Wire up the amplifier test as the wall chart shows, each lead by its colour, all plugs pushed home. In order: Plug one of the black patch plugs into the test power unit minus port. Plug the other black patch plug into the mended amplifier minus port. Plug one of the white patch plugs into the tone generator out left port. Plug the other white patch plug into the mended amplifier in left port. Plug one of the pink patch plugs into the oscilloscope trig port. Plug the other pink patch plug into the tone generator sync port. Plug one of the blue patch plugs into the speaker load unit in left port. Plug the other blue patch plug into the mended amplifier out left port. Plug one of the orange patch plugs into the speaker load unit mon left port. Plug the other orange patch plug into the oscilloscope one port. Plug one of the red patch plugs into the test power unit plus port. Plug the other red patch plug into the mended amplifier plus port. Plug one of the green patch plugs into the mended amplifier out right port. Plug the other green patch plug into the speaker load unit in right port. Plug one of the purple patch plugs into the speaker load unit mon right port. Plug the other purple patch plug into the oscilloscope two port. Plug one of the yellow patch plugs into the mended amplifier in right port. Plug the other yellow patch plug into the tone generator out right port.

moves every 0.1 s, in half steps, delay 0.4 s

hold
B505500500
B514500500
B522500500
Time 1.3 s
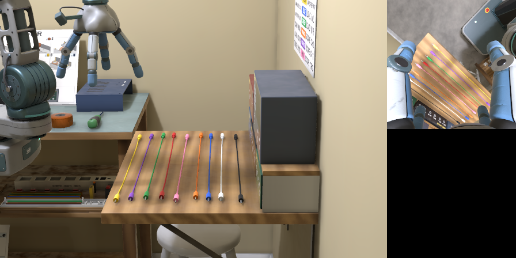C516 R444570628500600500503500600160t500407658i593500658m500593658r407500658e383519664

B520500500
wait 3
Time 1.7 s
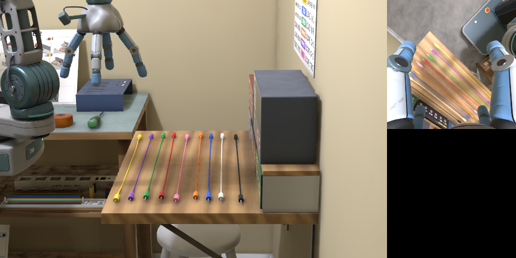C516 R448570628500600500503500600160t500407658i593500658m500593658r407500658e386519664

hold
hold
hold
hold
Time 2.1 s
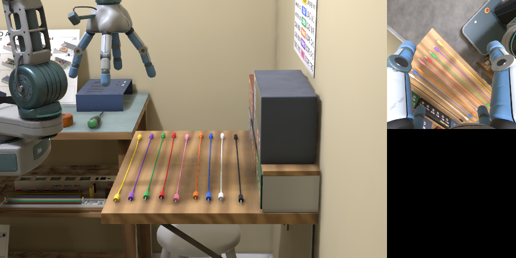C516 R451570628500600500503500600160t500407658i593500658m500593658r407500658e391519664

hold
R528514484493500486500
R555530468485500474500
R567538464482500469500
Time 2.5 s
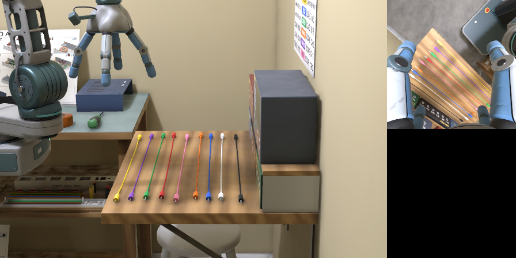C516 R452570628500600500503500600160t500407658i593500658m500593658r407500658e391519664

R567538473482502469500
R557536494489512474500
R546534517499522480500
R541534538508530485500
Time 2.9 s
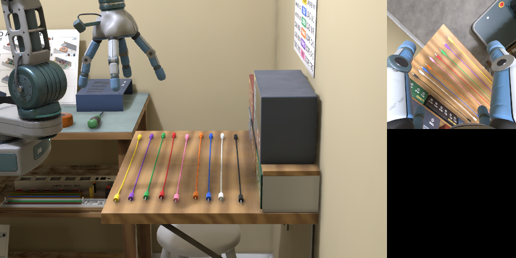C516 R459575623511599493504506600160t500407658i593500658m500593658r407500658e390519664

R537536551512532487500
R534536555513534489500
R532536555513534489500
R532534555513532489500
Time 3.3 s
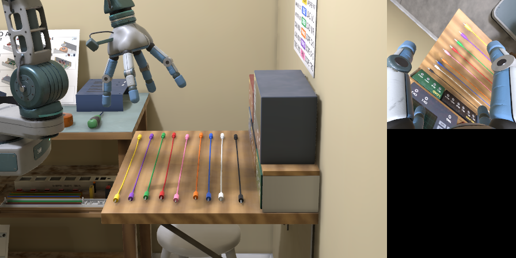C516 R471582623526596486516510598160t500407658i593500658m500593658r407500658e390519665

R534534555513532489500
R534536555513532489500
R534536555513532489500
R534534555513534489500
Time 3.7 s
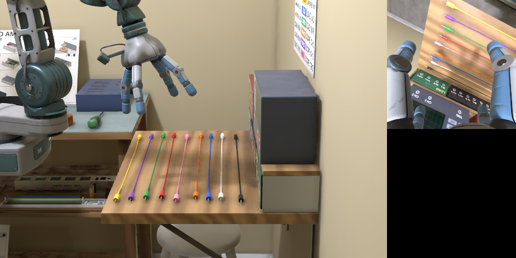C516 R479590634530595488541499591160t500407658i593500658m500593658r407500658e392519668

R533534553513534489500
R531536554513532489500
R531536554513532489500
R531534554513532489500
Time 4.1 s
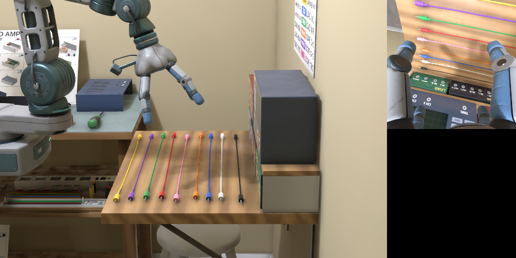C516 R486597646534593488561488578160t500407658i593500658m500593658r407500658e396519671

R529530548513528489500
R520518530508518494500
R509508513504508498500
hold
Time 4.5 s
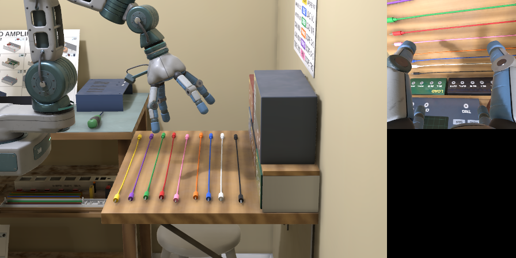C516 R493605657538592488577476559160t500407658i593500658m500593658r407500658e401518675

hold
hold
R505508533501484497500
R508516565503468496500
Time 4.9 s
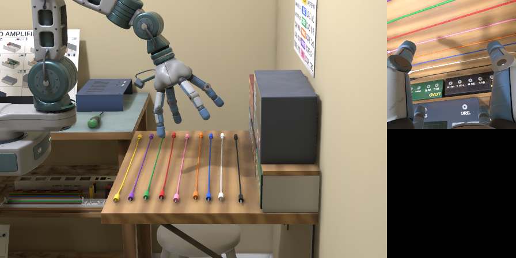C516 R497608663540591488582471549160t500407658i593500658m500593658r407500658e406518678

R509518581503462496500
R511518580502462499500
R512516574500464509500
R512514570500466518500
R512514568500468522500
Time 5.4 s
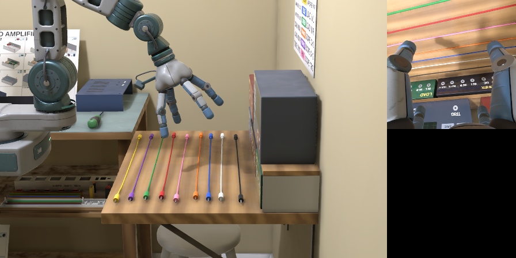C516 R498610670542590493576469557160t500407658i593500658m500593658r407500658e406518678

R512516568498468523500
R512516568497466521500
R513514567497468521500
R513514567498468523500
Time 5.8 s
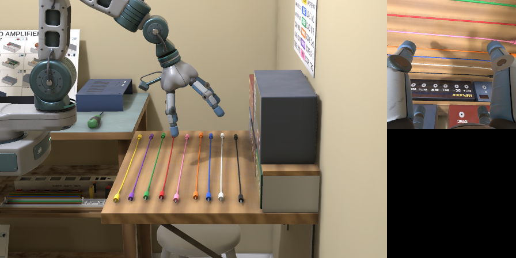C516 R501614686537593504560473575160t500407658i593500658m500593658r407500658e413519680

R512516568498468523500
R512516568497468521500
R512514568494468519500
R512516570491468518500
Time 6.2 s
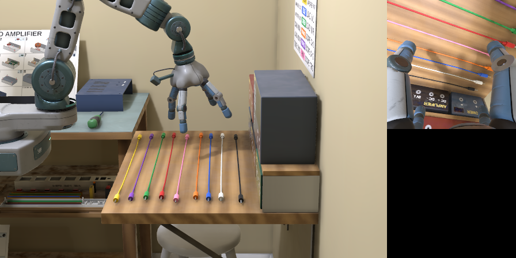C516 R503617700520598509544483588160t500407658i593500658m500593658r407500658e426522684

R513518567489470519500
R516522559490474516500
R519530547493478513500
R524540526
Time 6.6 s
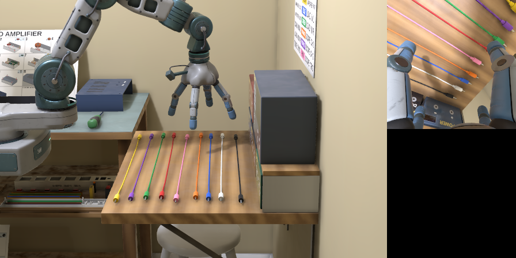C516 R505620714501600509524491597160t500407658i593500658m500593658r407500658e439529691

R527548509501496502500
R521546498
R514540497
R504534500
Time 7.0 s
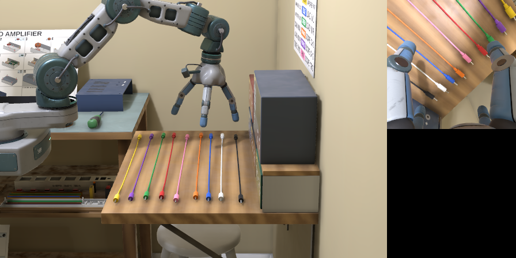C516 R508625727488599501505500600160t500407658i593500658m500593658r407500658e451540702

R497526499
R486518498
R478508500
R474502502
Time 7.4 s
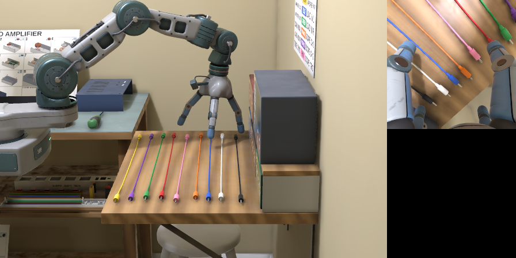C516 R512634728486599501503500600160t500407658i593500658m500593658r407500658e457548704

R474498502
R479490499
R484478499
R488462495
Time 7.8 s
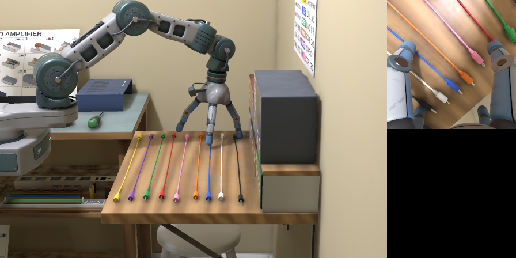C516 R510638728487599501503499600160t500407658i593500658m500593658r406500657e456547704

R487450487
R480440479
R476436474
R482458482
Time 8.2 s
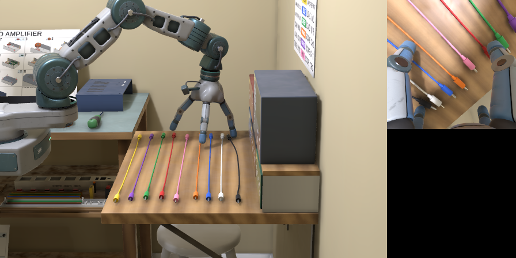C516 R506636728487599501503500600160t500407658i593500658m500593658r406500657e452542703

R494484492
hold
hold
hold
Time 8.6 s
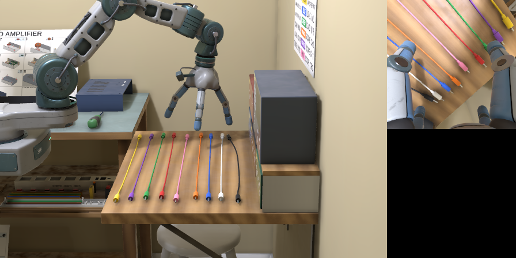C516 R502624724487599501503499600160t500407658i593500658m500593658r406500657e446535699

R499500471509500487500
R498500443519502475500
R496496424523502471500
R498498425523502471500
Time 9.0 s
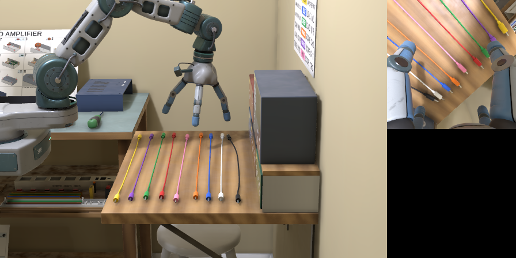C516 R501622723487599501503500600160t500407658i593500658m500593658r406500657e445534698

R498502429522502469500
R497500428522502469500e447476439
R497500428523502471500
R499500427521502474500
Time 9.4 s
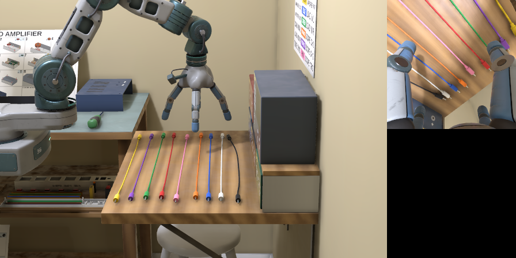C516 R501622714501599511503489599160t500407658i593500658m500593658r406500657e437527688

R502500410508502489500
R504500395495500507500
R505502393488498517500
R504502391488500517500
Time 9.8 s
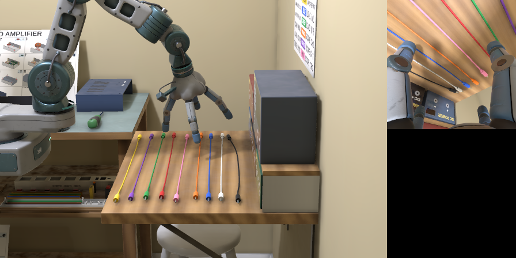C516 R501623699524593527500472596160t500407658i593500658m500593658r406500657e426522675

R503500389488500517500
R504500391487500518500
R506500392487500518500
R506500392487500515500
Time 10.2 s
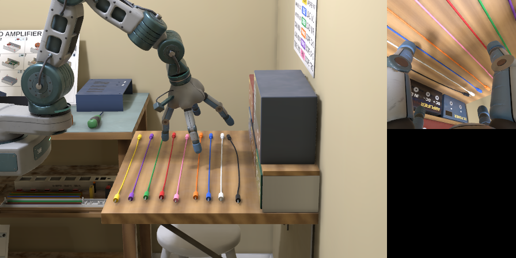C516 R501623679523593527499472596160t500407658i593500658m500593658r406500657e426523664

R504500391487500515500
R504502391486498516500
R504502391486498516500
R505502393486500516500
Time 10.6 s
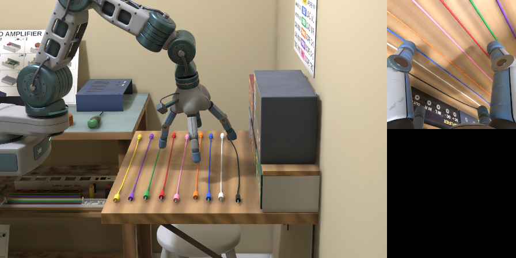C516 R501623658513597520502480598160t500407658i593500658m500593658r406500657e432526656

R505500393486500516500
R505502399487500515500
R512512420490500512500
R516524447491500509500
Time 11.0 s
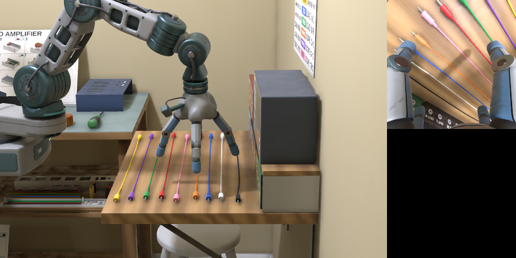C516 R501623632500599510503490599160t500407658i593500658m500593658r406500657e438532647

R523536475
R526546494
R522546500
R514540502
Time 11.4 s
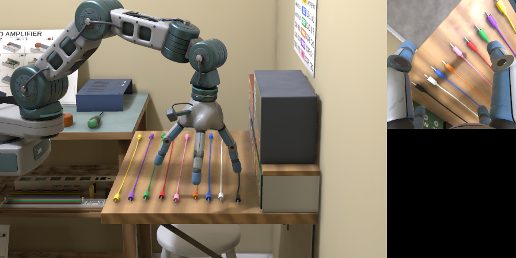C516 R502624611489599503504497600160t500407658i593500658m500593658r406500657e446542639

R505530502
R498526501
R489516501
R484510499
